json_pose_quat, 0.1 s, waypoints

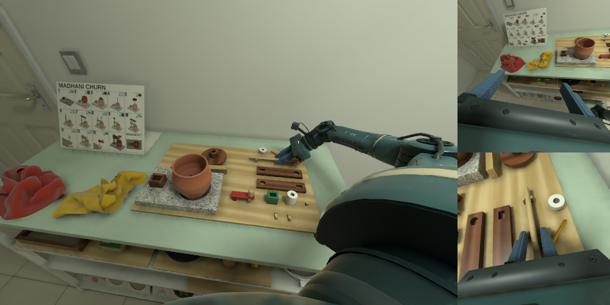R 469 -525 31, 46 54 -71, 77 -64 1, 26. L 305 306 402, 79 -34 -52, -56 -74 -37, 110. Base. Head -32 39. Camera 102 -46 520, 66 -42 -63, -54 -84 0
{"right": {"position": [0.469, -0.525, 0.031], "rotation": [0.160, -0.836, -0.392, -0.348], "gripper": 0.026}, "left": {"position": [0.305, 0.306, 0.402], "rotation": [0.009, -0.793, 0.358, -0.492], "gripper": 0.110}, "base": [0.000, 0.000, 0.000], "head": [-0.565, 0.676]}

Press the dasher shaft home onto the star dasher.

{"right": {"position": [0.469, -0.526, 0.031], "rotation": [0.159, -0.837, -0.392, -0.348], "gripper": 0.000}, "base": [0.000, 0.000, 0.001], "head": [-0.554, 0.675]}
